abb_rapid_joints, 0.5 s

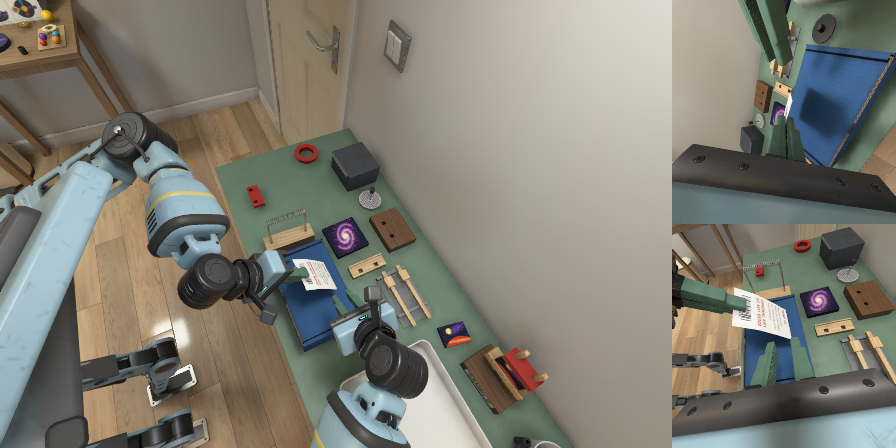R joints 117 30 -62 67 115 -79 -55, 648 -103 177, 2 77 -64, 100 0 3, 20. L joints 146 10 -98 101 -119 84 5, 588 -22 188, 76 1 -65, -65 0 -76, 0. Torso joints 299. Base. Camera 507 -267 814, 27 45 -85, 90 -43 6
T_ROB_R: MoveAbsJ [117.3,30.1,-62.0,66.9,114.7,-79.1,-54.7], vmax, fine, tool0;
T_ROB_R: g_MoveTo 20.3;
T_ROB_L: MoveAbsJ [145.9,9.9,-98.0,100.9,-119.1,84.2,4.9], vmax, fine, tool0;
T_ROB_L: g_MoveTo 0.1;
Set_torso [298.8];
Set_base [0.0,0.0,0.0];

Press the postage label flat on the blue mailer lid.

T_ROB_R: MoveAbsJ [116.5,29.5,-62.2,67.2,114.1,-78.1,-54.5], vmax, fine, tool0;
T_ROB_L: MoveAbsJ [140.6,10.0,-102.2,105.1,-126.0,83.2,10.8], vmax, fine, tool0;
T_ROB_L: g_MoveTo 0.0;
Set_base [0.0,-0.1,0.0];
